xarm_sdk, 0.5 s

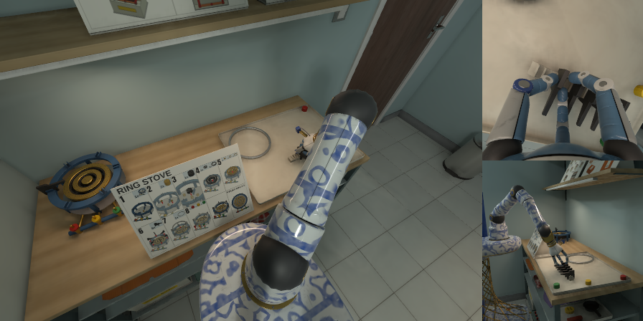R 447 -434 855, 45 -1 -89, -3 -100 -1, 20, tips 0 -16 147, 17 10 147, -16 9 147. Base. Camera 7 117 1600, 55 -28 -79, -46 -89 0
arm.set_servo_cartesian([446.7, -433.7, 855.1, -179.7, -26.5, -1.7])
arm.set_gripper_position(120)
arm.move_thumb(0.0, -16.2, 147.0)
arm.move_index(17.4, 9.8, 146.5)
arm.move_middle(-15.6, 8.9, 146.9)
base.move(0.0, 0.0, 0.0)

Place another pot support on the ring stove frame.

arm.set_servo_cartesian([445.8, -433.4, 852.4, -179.7, -26.5, -1.7])
arm.set_gripper_position(67)
arm.move_thumb(0.0, -13.7, 146.4)
arm.move_index(9.5, 5.7, 146.8)
arm.move_middle(-13.2, 7.9, 146.1)
